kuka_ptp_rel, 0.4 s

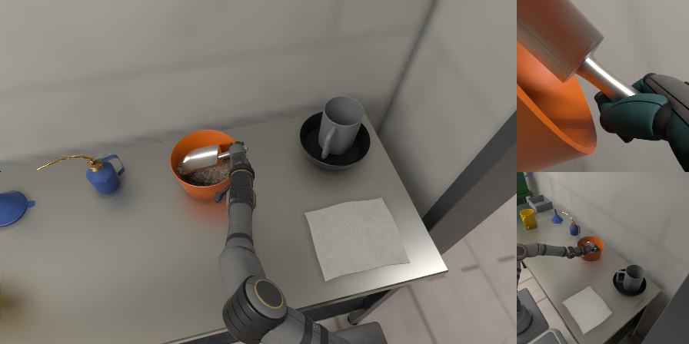R joints -58 62 -55 88 61 -15 -22, 687 114 100, 58 -33 -75, 80 6 60, 0, tips 31 68 70, 17 34 55, 4 36 56. Torso joints 569. Camera 75 217 963, 52 -13 -84, -24 -97 0

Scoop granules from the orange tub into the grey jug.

PTP_REL {A1 1.44, A2 -4.19, A3 3.27, A4 2.73, A5 0.80, A6 -2.73, A7 7.58}
